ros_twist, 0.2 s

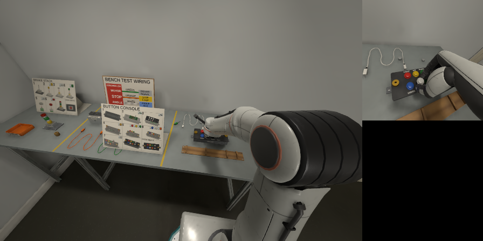R 646 64 933, 23 21 -95, 78 -62 5, 12, tips 21 42 177, 22 87 178, 9 63 93, -14 60 83, -31 58 76. Base. Head 8 41. Camera 25 169 1578, 75 11 -66, 14 -99 0

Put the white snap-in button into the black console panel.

twist: {linear: {x: -0.001, y: 0.000, z: -0.042}, angular: {x: 0.00, y: 0.00, z: 0.00}}
gripper: {position: 0.000}
thumb: {thumb_x: 0.000, thumb_y: 0.000, thumb_z: 0.000}
index: {index_x: 0.000, index_y: 0.000, index_z: 0.000}
middle: {middle_x: 0.000, middle_y: 0.000, middle_z: 0.000}
ring: {ring_x: 0.000, ring_y: 0.000, ring_z: 0.000}
little: {little_x: 0.000, little_y: 0.000, little_z: 0.000}
cmd_vel: {linear: {x: 0.000, y: 0.000}, angular: {z: 0.00}}
head: {pan: 0.00, tilt: 0.00}
